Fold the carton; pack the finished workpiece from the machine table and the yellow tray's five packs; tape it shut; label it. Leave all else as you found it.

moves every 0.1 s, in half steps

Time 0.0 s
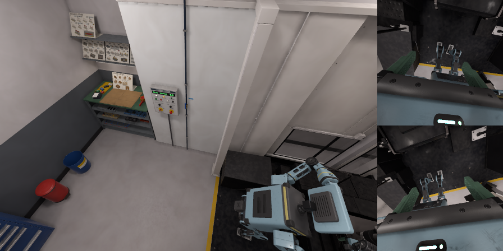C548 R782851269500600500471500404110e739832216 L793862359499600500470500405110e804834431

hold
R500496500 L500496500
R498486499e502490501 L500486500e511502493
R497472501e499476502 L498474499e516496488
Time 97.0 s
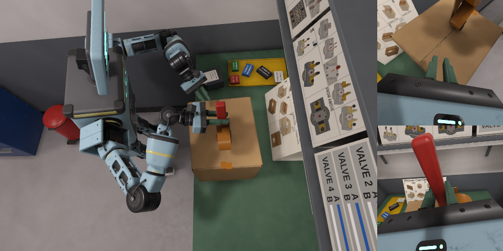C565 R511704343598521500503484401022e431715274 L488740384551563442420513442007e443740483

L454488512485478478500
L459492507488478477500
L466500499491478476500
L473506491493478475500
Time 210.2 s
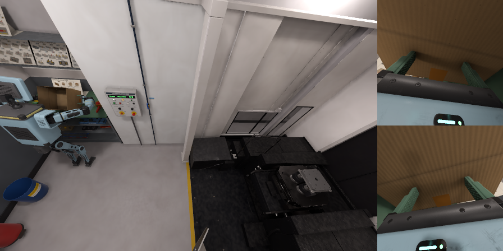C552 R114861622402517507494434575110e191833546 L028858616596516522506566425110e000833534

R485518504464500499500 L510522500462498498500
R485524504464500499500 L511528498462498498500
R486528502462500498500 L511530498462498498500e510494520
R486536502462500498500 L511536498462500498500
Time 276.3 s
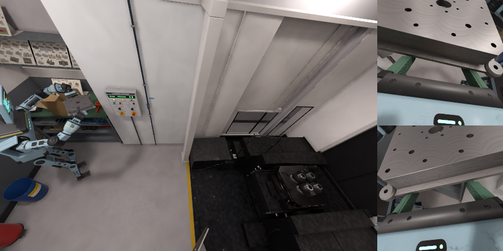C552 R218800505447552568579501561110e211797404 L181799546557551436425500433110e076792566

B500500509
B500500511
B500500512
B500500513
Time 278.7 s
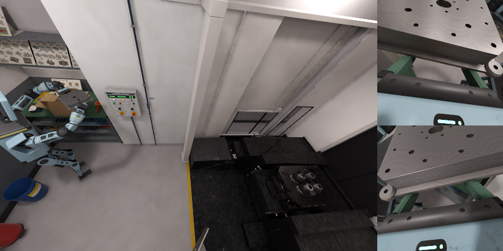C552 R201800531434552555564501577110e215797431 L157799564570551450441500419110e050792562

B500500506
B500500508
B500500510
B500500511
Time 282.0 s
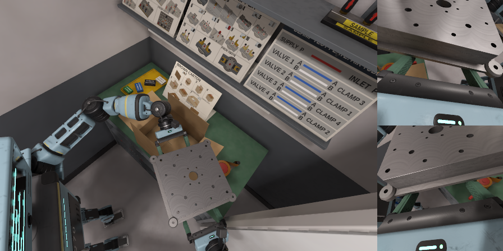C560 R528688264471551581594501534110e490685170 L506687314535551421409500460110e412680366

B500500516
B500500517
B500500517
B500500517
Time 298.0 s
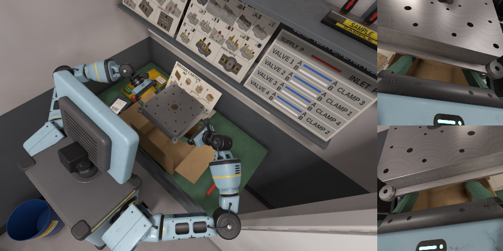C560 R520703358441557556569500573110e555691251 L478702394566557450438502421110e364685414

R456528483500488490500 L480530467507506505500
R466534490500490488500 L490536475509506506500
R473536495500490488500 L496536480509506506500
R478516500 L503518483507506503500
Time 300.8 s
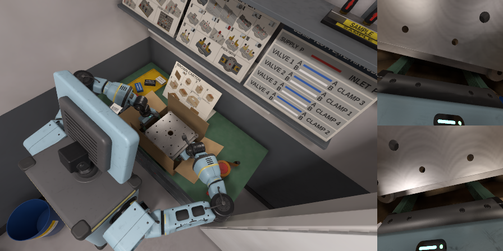C560 R519773352475594523567500574110e554702267 L471771394531593480435505424110e382693416

R478506516494488477500 L517510483520504519500
R481500518493488475500 L517504483520504519500e571472487
R479498520495490474500 L519500482517504515500e568474484
R475500521498490480500 L521504480512504512500
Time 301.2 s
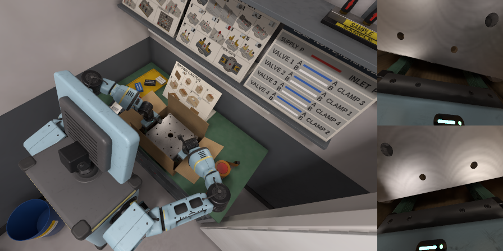C560 R520779350491599509566499575110e551700277 L470778395514599495434506425110e394689414

R474502523503490485500 L523506480508504509500
R474508523507490493500 L524512477505504503500
R472510525509490496500e492502524 L526514477
R474512525e493502519 L525518479501504494500
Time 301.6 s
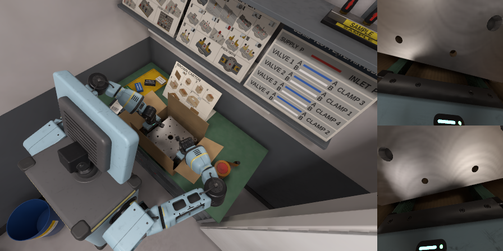C560 R521787350499600503566498575110e549702282 L469785396506600500433504426110e400692412

R476510525 L523514482
R479508520510490500500 L520512484501504494500
R482510515508490501500 L516512487501504494500
R482508513 L516504487
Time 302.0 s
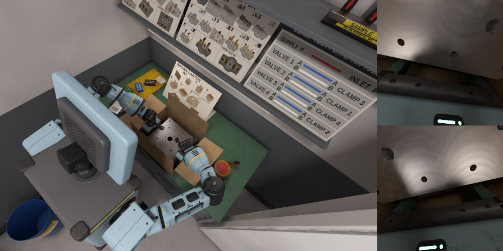C560 R521791351501600505565495576110e548704283 L469791396506600501433505426110e402695412

R484508511 L518498487499504494500
hold
hold
R494508503502496498500 L508498497502500500500
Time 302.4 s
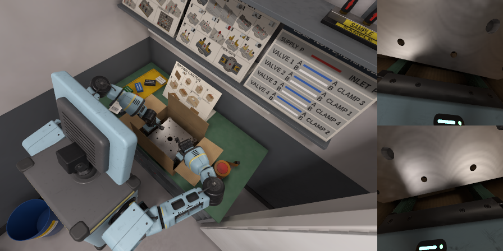C560 R521791351500600506565495576110e548704283 L469791396506600501433505425110e402695412

R501504496497498494500 L498494502507496503500e500500500
R503480493497500494500 L497470505e487496504
R505450493 L499442504502496500500
R504424497506498499500 L498422502499498496500
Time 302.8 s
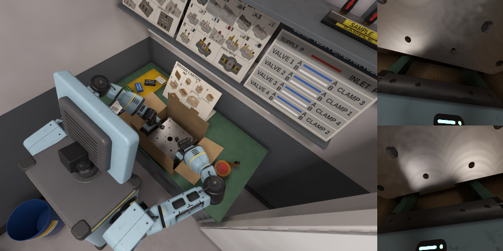C560 R521788350503600503566496575110e549701283 L468787397504600504434505425110e400694413

R500418500507498503500 L498418500497500492500
R500414500510500510500 L498416500490500490500
R500408502515500516500e515462449 L500408502485500484500
R500400500518500521500e516464440 L500400500482500479500
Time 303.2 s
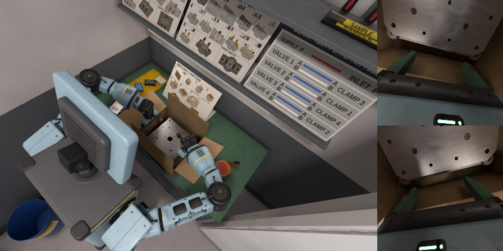C560 R522768350496599511566494575110e552693275 L468767397512599497435506424110e390686414

R498404498518500523500e512474441 L500404498482500479500
R500438498513500514500 L500438500487500486500
hold
R500502502
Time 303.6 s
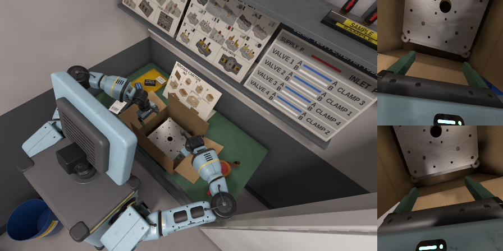C560 R521754349486597520566494575110e553690266 L468753396522597489436506424110e381684415

hold
hold
hold
R498498498 L500496498
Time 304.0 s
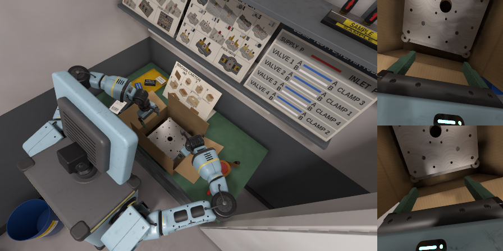C560 R521755350486597520566494575110e553690267 L468754397522597488436506424110e381684415

R498498500
L498498500
R500498500
hold
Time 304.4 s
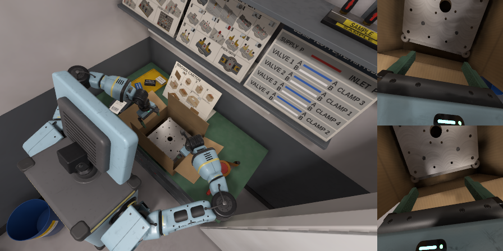C560 R521755350486597520566494575110e553689267 L468754396522597488436506424110e381684415

hold
R500496500 L502496500
R500494500e504504499 L502494500e499500504
Re510512500 Le497506509
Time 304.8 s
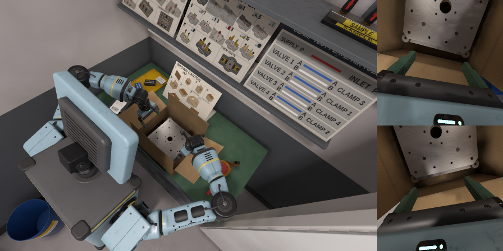C560 R521754350486597520566494575110e554689267 L468753396522597488436506424110e381683415

Re514518501 Le496516513
Re514520501 L500494500e494520513
Re514524501 Le494524513
Re514528501 Le496526513
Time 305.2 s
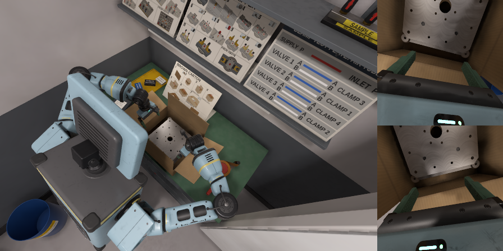C560 R521754350486597520566494575110e557695267 L468753396522597488436505423110e381688418

Re513528502 Le498526513
Re511526502 Le498526511
R498498498e509524505 L502498500e499524508
R500500500e509526505 Le501526508
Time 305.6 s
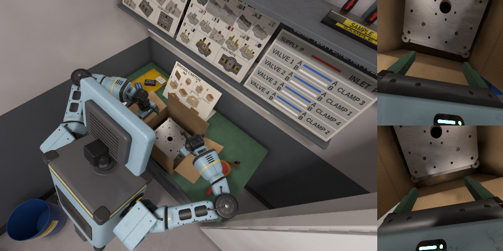C560 R521754350486597520566494575110e559700268 L468753396522597489436506424110e380694420

Re509532505 L500502500e499534508
R500498500e507530503 Le497532507
Re505520503 Le499522504
R500500500e502512502 L500500500e500512502
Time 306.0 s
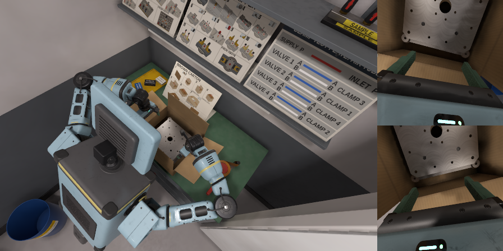C560 R521754349486597520566494575110e561707269 L468753396522597489436506424110e380700421

hold
hold
hold
hold
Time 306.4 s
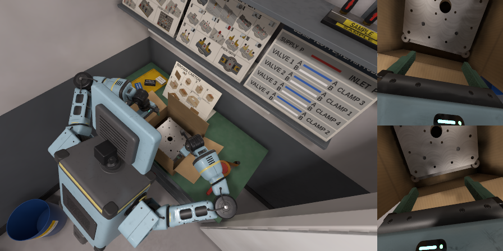C560 R521754350486597520566494575110e561707269 L468753396522597489436506424110e380701421

L500502500509542494500
L500502500519584491500
L500502500525600490500
L502502500524600488500
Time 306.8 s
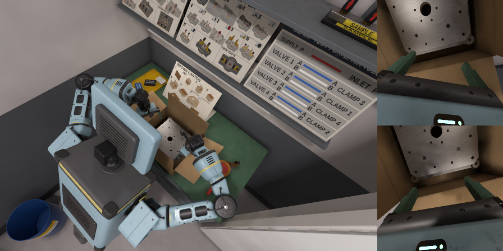C560 R521754350486597520566494575110e561707269 L468753396522597489405519474110e381703422

L500500500524600488500e500510502
L500500500525600490500
L500500500525600490500
L500502500524602488500
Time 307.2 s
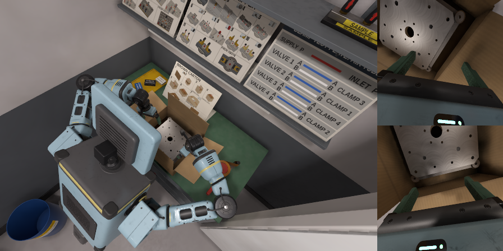C560 R521754350486597520566494575110e561707269 L468753396522597489416525549110e381706423

L500502500524600488500e500510502
L500502500525600490500
L500500500525602490500
L500502500523600490500
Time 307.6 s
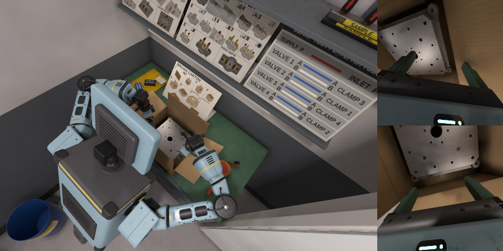C560 R521754350486597520566494575110e561707269 L468753396522597489477517596110e381709423

L500500500522600488500e500504502
L500500500524602488500
L500500500525602490500
L500498500523594490500
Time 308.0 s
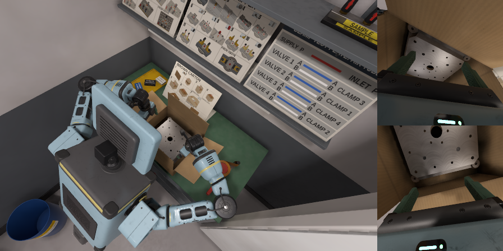C560 R521754350486597520566494575110e561707269 L468753396522597489550499587110e382711424

L500502500513558494500
L500500500506522497500
L500500500
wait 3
L500502502
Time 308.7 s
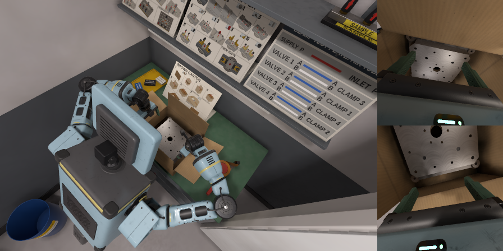C560 R521754350486597520566494575110e561707269 L468753396522597489564494576110e382712424

hold
hold
hold
R508490490501496504460 L496472533496492501464
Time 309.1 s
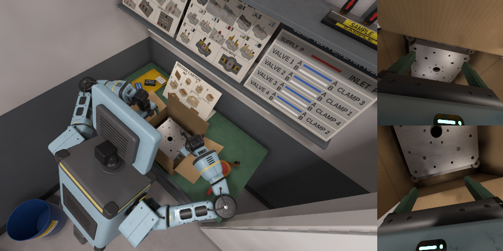C560 R521754349486597520566494575108e561707269 L468753397522597488564495577110e382712424

R517480479501492506460 L492444567494486501500
R521472472501490506460 L488432581494482499500
R523472471501490506460e498500480 L488440583492480499500e481480495
R523470471503490506460e499496462 L487446588491478497500
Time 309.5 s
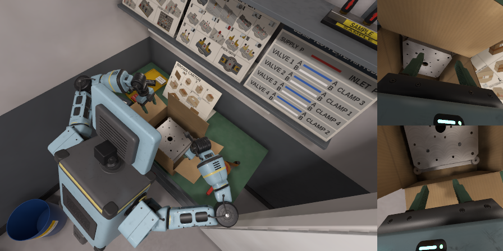C560 R526748344480596520561497579050e561708262 L466739415525596486552499585074e378709423

R523472469505490507460 L484452590491476495500
R523472469505492507460 L478466593491474495500
R523468471507492507471 L474470596491474494500
R525472471507492505500 L468484597493474493500
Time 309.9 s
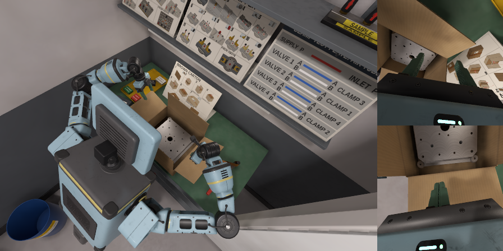C560 R531742337474594523556495583000e561708253 L461732435532594484535504593074e375708423

R527474471509494505500 L465492598495474493500
R530474472509494505500 L460502594497474492500
R530476472509494506500 L455510591497474492500e477506496
R532478474511496506500 L451518590497476494500e477506496
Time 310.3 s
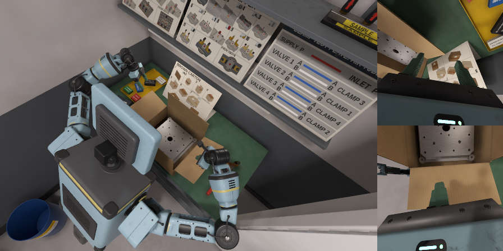C560 R538736331469591529552491585000e560710244 L452732456540591488517506598074e370709422

R534480474511498504500 L447524589499478494500
R534482472511500502500 L442530583501478496500
R534484474511500502500 L437532578502478498500
R536484473513500502500 L434536575504480499500
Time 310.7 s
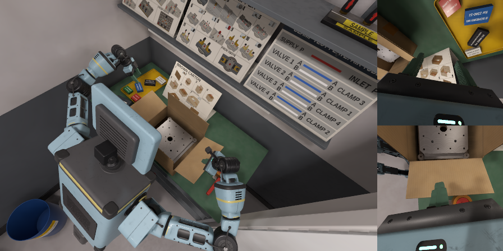C560 R545732325467587536552485584000e559713235 L439739474544590494501506600074e366712422

R538484473513500502500 L432540573504480499500
R538486473512502500500 L429540569502480502500
R534488474510502500500 L430538563502482502500
R522492484 L458522538502488502500
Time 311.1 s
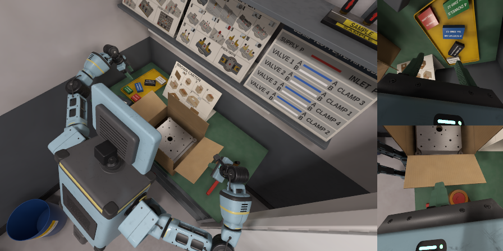C560 R553729320467584544553478582000e556715228 L425747488544590502487504599074e364716422

R507498495502500500500 L486508513
hold
hold
hold
hold
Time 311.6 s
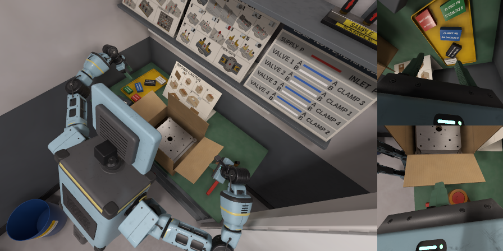C560 R553729320467584544553478582000e556715227 L424747489543590503486504599074e363716422

R500500502
hold
hold
hold
B500501495
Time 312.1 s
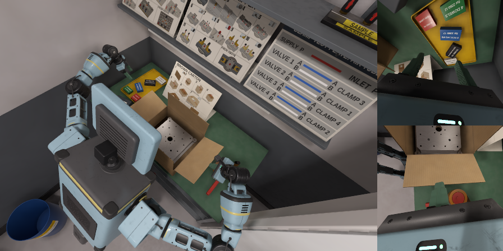C560 R553729320467584544553478582000e556715227 L424747489543590503486504599074e363716422

B500506482
B501512464
R498500502 B501516449
B501519441
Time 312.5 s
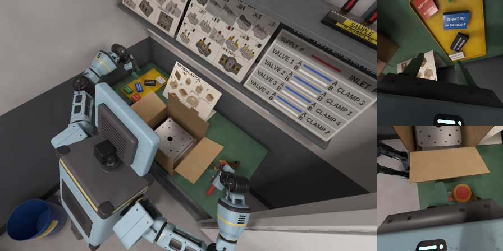C560 R553729310472584547561478576000e547715218 L441747490544590498496504600074e373716430

B501519441
B501517448
B501512461
B500506479
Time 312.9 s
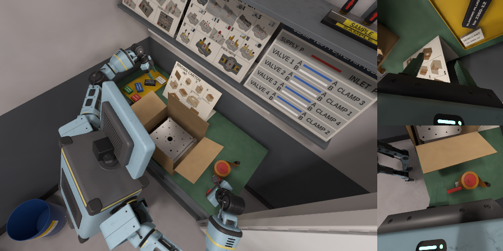C560 R549729295479584551572478566000e529715204 L467747490543590491512504599074e391716441

hold
hold
hold
hold
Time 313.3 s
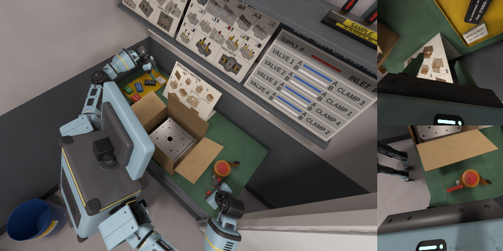C560 R549729293480584551573478565000e528715203 L468747490543590491513504599074e392716441

L498500502500498500500
L488488510504492497500
L474480523509486494500
L459500534509484496500
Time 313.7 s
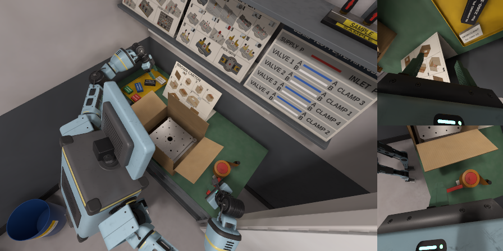C560 R549729293480584551573478565000e528715203 L467745491544590495509502600074e388716441

L454528541506486501500
L452556547503490504500
L448570550500492502500
L448578548498496502500
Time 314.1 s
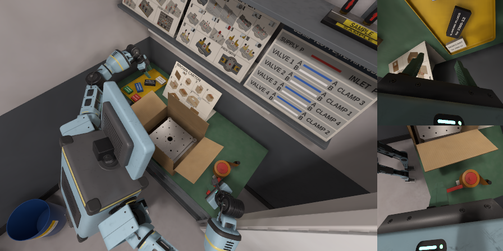C560 R549729293480584551573478565000e528715203 L456755502544590503499498600074e384719441

L449580546498498502500
R498500502 L455580543498500500500
L456574540498500500500
R500498502 L474546525498500500500
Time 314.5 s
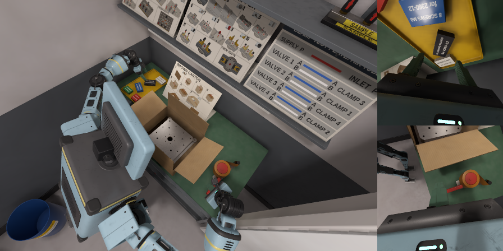C560 R549729294480584551573478565000e528715203 L445772512543590501498500600074e388725441

L491514508
hold
hold
L520524498
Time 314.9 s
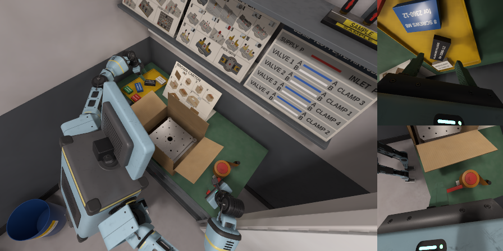C560 R549729294480584551573478565000e528715204 L444774513544590501498500600074e389726441

L538550497500502500500
L542558497500504500500
L532554496
L520550496500502500500
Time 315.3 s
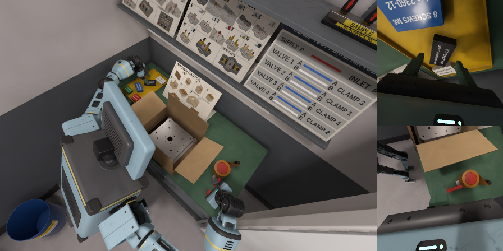C560 R549729294480584551573478565000e528715204 L451784512544590500500500600074e398731441

R498500500 L512544500
L508526501
L504510499
hold
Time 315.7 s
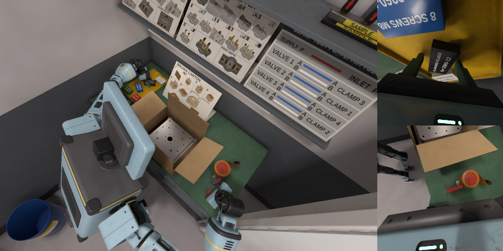C560 R549729294480584551573478565000e528715204 L454792512544590500500500600074e403734440

L500500500500500500464
hold
hold
L500498500
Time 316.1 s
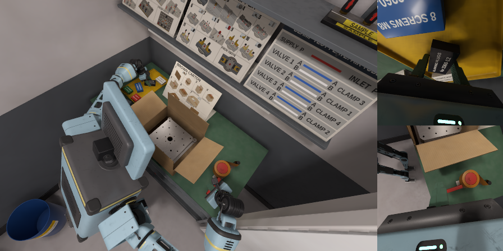C560 R549729294480584551573478565000e528715204 L454792512544590500500500600049e403734440

hold
hold
hold
hold
L495456497500502500500
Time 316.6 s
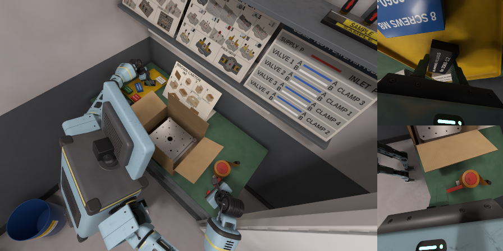C560 R549729294480584551573478565000e528715204 L454791512543590499500500600048e403734440

L491412494500504500500
L486392488500508500500
L489398482500510500500
L495404470500514500500
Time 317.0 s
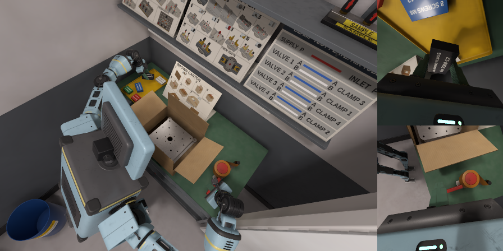C560 R549729294480584551573478565000e528715204 L451768509543590498506499600048e393725441

L501414459500516500500
L510424443498518498500e457470496
L518434428498518498500
L526442416498518500500
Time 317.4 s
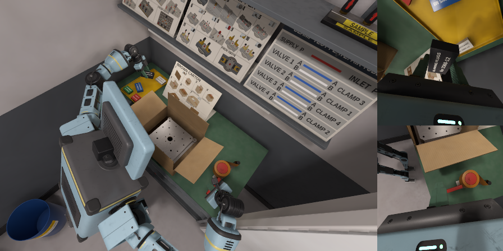C560 R549729294480584551573478565000e528715203 L454752495543590492520500598048e383718441

L531450411500520500500
L532454407500520500500
L530458405498520500500
L525464402498520498500
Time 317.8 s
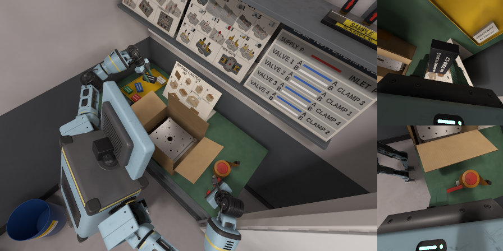C560 R549729294480584551573478565000e528715203 L460743475541590486534499594048e377717440

L523474398498522498500
L520482395498522498500
L520488393498522500500
L522494395498520500500e496494501
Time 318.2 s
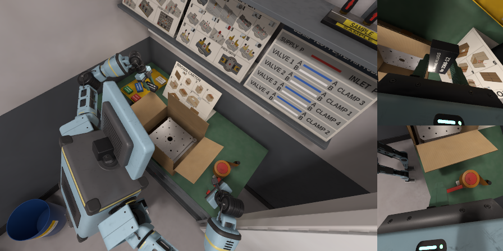C560 R549729294480584551573478565000e528715203 L463739452538590480548500588048e374717439

L527500398498520500500e504492501
L535506402498518498500
L546516406498516498500
L556524413500514500500
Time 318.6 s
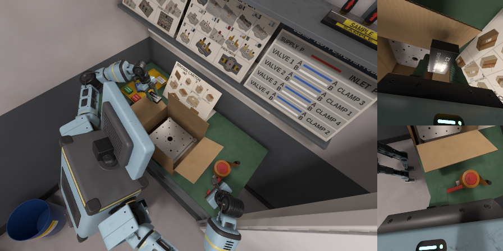C560 R549729294480584551573478565000e528715204 L471742431535590474559500581048e377716440

L563528418500512500500
L568530423500510498500e562500505
L570532425500508498500e567498502
L573532428e573498499
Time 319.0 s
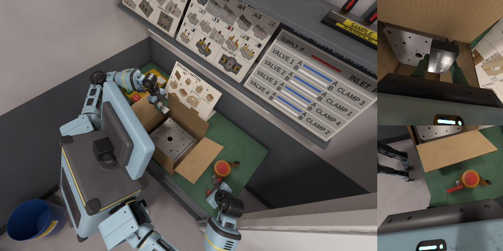C560 R549729294480584551573478565000e528715204 L484748416533590472564500577048e391716441

L575534432500502500500e581504496
L576536434e582506492
L578534433e581506488
L578532435500500498500e582504481
